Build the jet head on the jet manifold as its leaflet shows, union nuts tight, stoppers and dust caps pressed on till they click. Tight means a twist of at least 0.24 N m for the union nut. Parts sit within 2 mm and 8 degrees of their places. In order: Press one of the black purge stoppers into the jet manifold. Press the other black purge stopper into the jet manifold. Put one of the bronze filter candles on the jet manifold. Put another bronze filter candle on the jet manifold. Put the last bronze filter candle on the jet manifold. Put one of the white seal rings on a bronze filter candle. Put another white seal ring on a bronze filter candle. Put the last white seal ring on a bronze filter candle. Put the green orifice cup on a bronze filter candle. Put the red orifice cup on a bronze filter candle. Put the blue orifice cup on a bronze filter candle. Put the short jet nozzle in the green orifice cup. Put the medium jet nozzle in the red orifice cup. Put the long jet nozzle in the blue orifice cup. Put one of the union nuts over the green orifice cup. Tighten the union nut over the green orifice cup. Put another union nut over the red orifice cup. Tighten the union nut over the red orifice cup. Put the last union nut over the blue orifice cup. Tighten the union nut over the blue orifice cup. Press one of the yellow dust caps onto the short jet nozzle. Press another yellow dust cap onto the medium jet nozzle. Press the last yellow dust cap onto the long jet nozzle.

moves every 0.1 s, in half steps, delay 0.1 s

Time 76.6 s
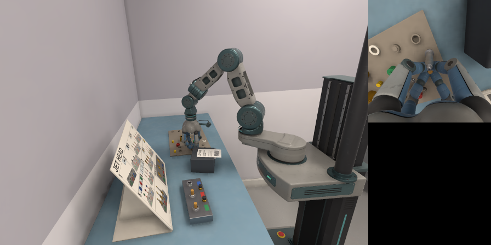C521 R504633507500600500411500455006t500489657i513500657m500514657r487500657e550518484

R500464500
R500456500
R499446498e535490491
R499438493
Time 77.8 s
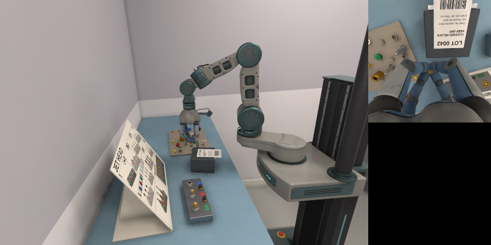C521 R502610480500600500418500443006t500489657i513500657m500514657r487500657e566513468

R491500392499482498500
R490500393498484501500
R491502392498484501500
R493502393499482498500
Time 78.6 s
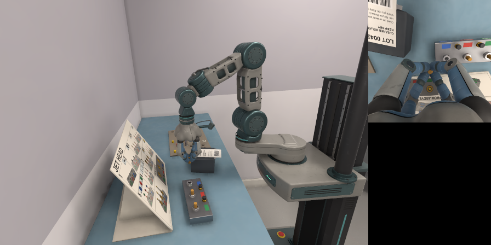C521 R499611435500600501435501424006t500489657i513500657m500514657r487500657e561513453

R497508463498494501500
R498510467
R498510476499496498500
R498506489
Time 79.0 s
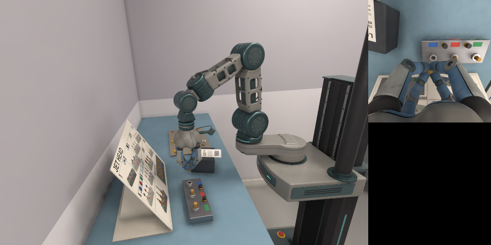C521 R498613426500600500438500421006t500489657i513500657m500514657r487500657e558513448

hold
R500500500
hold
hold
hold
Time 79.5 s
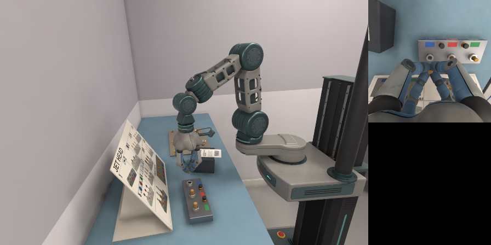C521 R498614424500600500439500421006t500489657i513500657m500514657r487500657e556513447

R503520500
R503538500
R502544499
R502536499
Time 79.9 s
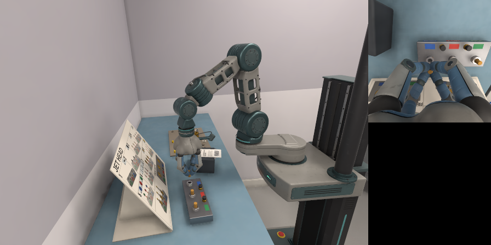C521 R498619424501600500439500421006t500489657i513500657m500514657r487500657e555514447

R502526499
R500518500
hold
Rt500510495i485501492m501484492r514501492
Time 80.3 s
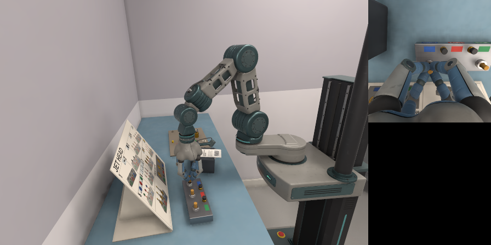C521 R499624424501600500439500421006t500489657i513500657m500514657r487500657e551514445

Ri485501492m501484492r514501492
R500500500i485501492m501484492r514501492
Ri485501492m501484491r514501492
Ri485501492m501484491r514501492
R497502500i485501492m501484491r514501492
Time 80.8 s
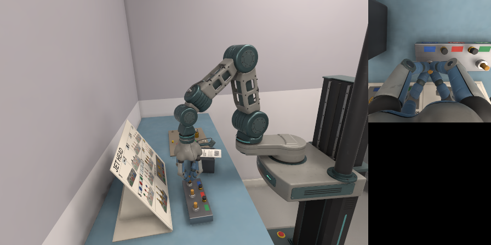C521 R498624424500600500439500421006t500489657i513500657m500514657r487500657e551514445

R497506500i485501492m501484491r514501492
R500508500i485501492m501484491r514501492
R501508502i485501492m501484491r514501492
R500506500i485501492m501484491r514501492
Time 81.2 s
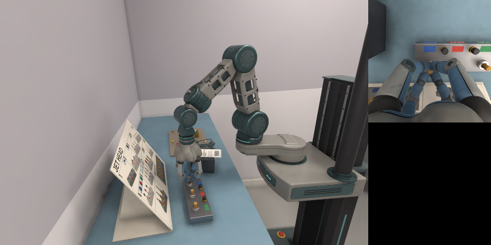C521 R498625424501600500439500421006t500489658i513500657m500514657r487500657e550515445

R500504500i485502492m501484491r514502492
R500502500i485502492m501484491r514502492
Ri485502492m501484491r514502492
Ri485502492m501484491r514502492
Ri485502492m501484491r514502492
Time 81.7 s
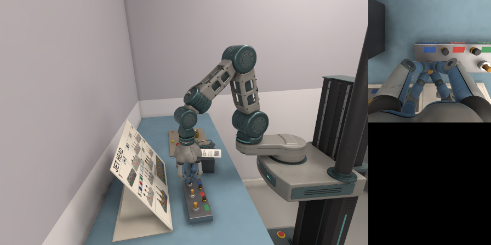C521 R498626424500600500439500421006t500489658i513500657m500514657r487500657e549515445

R500500500i485502492m501484491r514502492
R500504500i485502492m501484491r514502492
R500508500i485502492m501484491r514502492
R500508500i485502492m501484491r514502492
R500508500i485502492m501484491r514502492
Ri485502492m501484491r514502492
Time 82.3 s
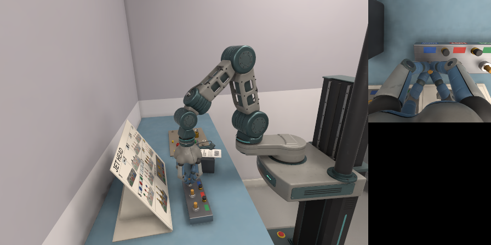C521 R498628424501600500439500421006t500489658i513500657m500514657r487500657e549515444

Ri485502492m501484491r514502492
Ri485502492m501484491r514502492
Ri485502492m501484491r514502492
Ri485502492m501484491r514502492
Rt500505497i492501496m501492496r507501496
Rt500499500i501500500m500501500r499500500
Rt500498500i502500500m500502500r498500500
Rt500496500i504500500m500504500r496500500
Rt500490500i508500500m500508500r492500500
Ri508500500m500508500r491500500
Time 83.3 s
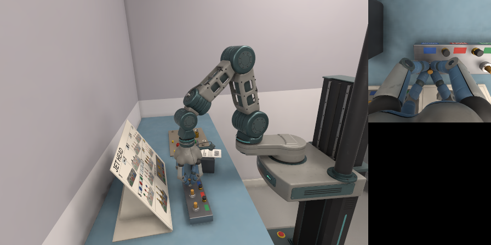C521 R498628424500600500439500421012t500486658i516500657m500517657r484500657e548515444

Rt500494500i505500500m500503500r495500500
hold
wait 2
R500488500
R500474500
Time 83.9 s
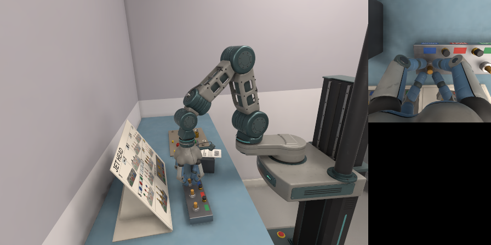C521 R498628424500600500439500421024t500478658i522500657m500521657r478500657e548515444

R500456500
R501444504
R502438514
R502442527
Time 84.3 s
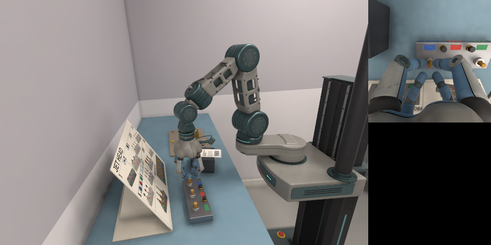C521 R498620424500600500439500420024t500478658i522500657m500521657r478500657e554514446

R504464544
R506486553
R505502546
R503508529
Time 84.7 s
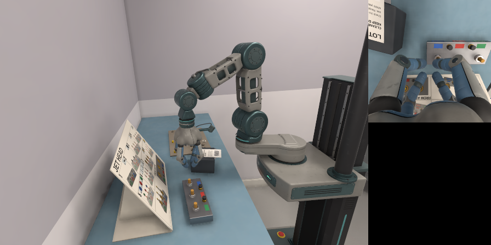C521 R499611432500600499439500420024t500478658i522500657m500521657r478500657e560513452

R502506514
hold
hold
hold
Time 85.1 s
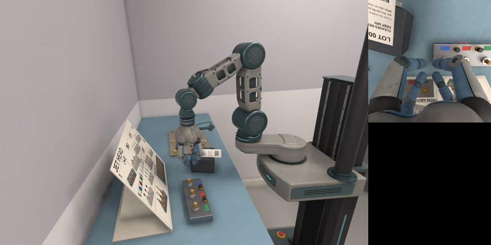C521 R500612436500600500439500421024t500478658i522500657m500521657r478500657e560513453

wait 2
Rt500497501i505500502m500504501r495500502
Rt500480506i523500506m500521506r474500507
Rt500458506i568500501m500547506r440500504
Rt500444501i590500484m500559501r420500491
Rt500451495i574500480m500555495r424500478
